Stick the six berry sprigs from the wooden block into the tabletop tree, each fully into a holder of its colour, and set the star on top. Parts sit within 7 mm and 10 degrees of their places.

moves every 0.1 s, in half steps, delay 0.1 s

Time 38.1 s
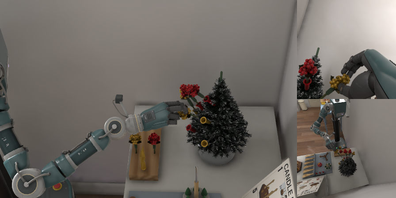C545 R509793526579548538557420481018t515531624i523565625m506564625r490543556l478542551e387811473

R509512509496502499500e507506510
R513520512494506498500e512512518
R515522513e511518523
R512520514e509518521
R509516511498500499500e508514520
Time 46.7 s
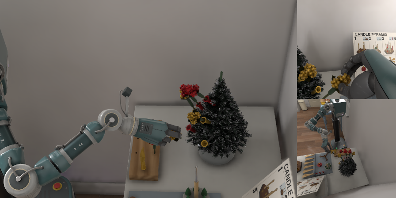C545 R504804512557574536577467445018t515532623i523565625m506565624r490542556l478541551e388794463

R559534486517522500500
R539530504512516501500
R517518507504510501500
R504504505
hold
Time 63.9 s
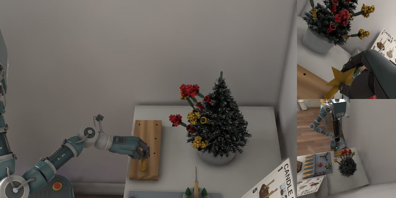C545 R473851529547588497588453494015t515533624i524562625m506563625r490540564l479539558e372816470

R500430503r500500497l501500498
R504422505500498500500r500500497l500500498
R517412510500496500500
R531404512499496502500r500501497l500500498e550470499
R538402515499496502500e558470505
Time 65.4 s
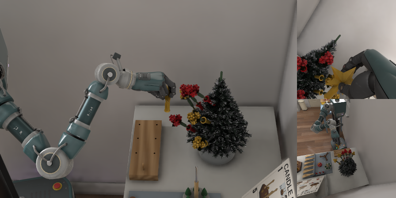C545 R498783538546589502589454504014t515533624i524562626m507562625r490542556l478542551e411794482

R563416526498494499500
R567422526501496498500
R572428527501496498500
R577436531501494498500
R583442533500494497500
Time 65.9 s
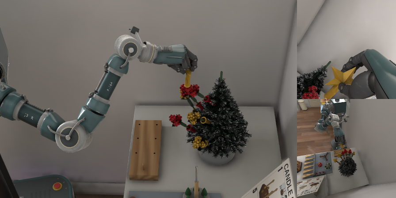C545 R518760545546589504588454509014t515533624i524562626m507562625r490542556l478542551e426780498

R589456534
R589472534500498497500
R576492528
R556504521
R529506511
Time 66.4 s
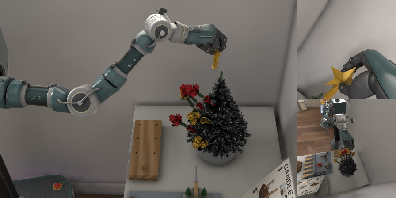C545 R539750553545589506588454513014t515533624i524562626m507562625r490542556l478542551e434763518

R508504503
hold
hold
hold
hold
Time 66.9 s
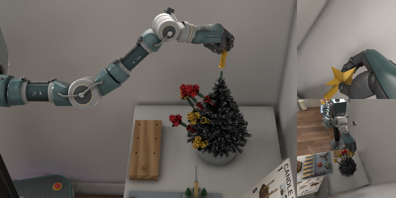C545 R545751555546589506588454513014t515533624i524562626m507562625r490542556l478542551e435761521

hold
R495500504
Rm499493497r500501499
hold
hold
R496516499503498500500
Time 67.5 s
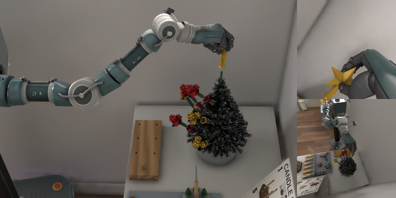C545 R545751555546589506588454513014t515533624i524562626m506562625r490543556l478542551e435761521

R494532498505498496500e498530479
R495538496
R496530499
R496528505
R495528506
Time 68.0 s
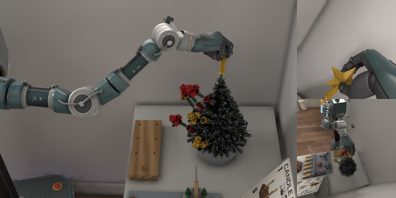C545 R545758554547588508587452512014t515533624i524562626m506562625r490543556l478542551e434767517

R496526502
R497520500
R496512502
hold
hold
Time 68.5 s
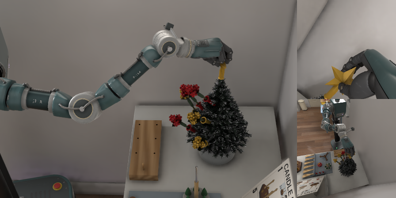C545 R545764555548588508587452512014t515533624i524562626m506562625r490543556l478542551e434772516

hold
R499500502t500506498i500496499m500497499
R497498500t500499500i500499500m500499500
Ri500501500m500501500
R496498502t500499500i500502500m500502500
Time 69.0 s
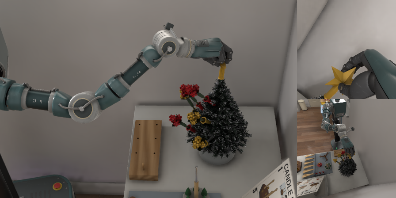C545 R545764555547588508587452512015t515532624i524562626m506562625r490543556l478542551e434771516

R498496503t500499500i500503500m500503500
R496490502t500497500i500503500m500503500
R493470503t500491500i500508500m500508500r500499504l501498502
R490448500t500489500i500509500m500509500r500499503l501497503
R487432501r500498507l500498505
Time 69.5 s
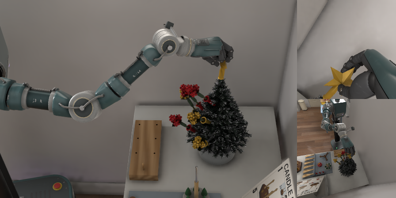C545 R545762554547588508587452512024t515528624i524567626m506567625r490543556l478541551e434770517

R480430500t500496500r500499504l500499504
R457444498
R429460493r500500502l501500502
R411472487r500500502
R403478487r500500502l501500502e484524444
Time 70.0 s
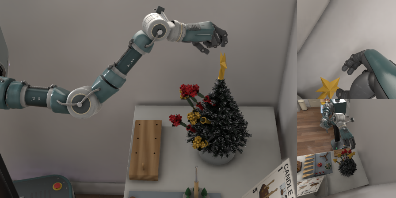C545 R536747554548587508587452512040t515519624i524574626m506574625r490541563l478539557e434765514

R415484491r500500502l500500502e484516451
R435490495
R464496499
Rr500499501
hold
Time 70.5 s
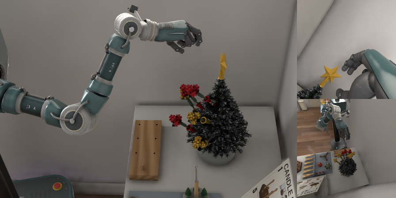C545 R518743551548587508586451512040t515519624i524574626m506574625r490541565l479539559e430770503

hold
R496498502
hold
hold
R496498502
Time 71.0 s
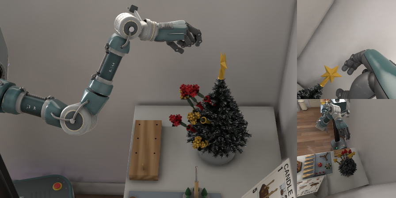C545 R518743551548588508587452512040t515519624i524574626m506574625r490540566l479539559e430770503

hold
hold
hold
hold
hold
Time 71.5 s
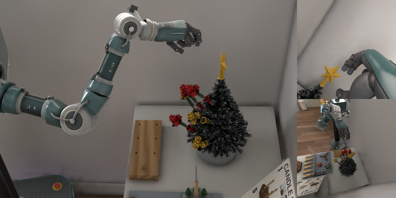C545 R518743551548588508587452512040t515519624i524574626m506574625r490540566l479539559e430770503

done
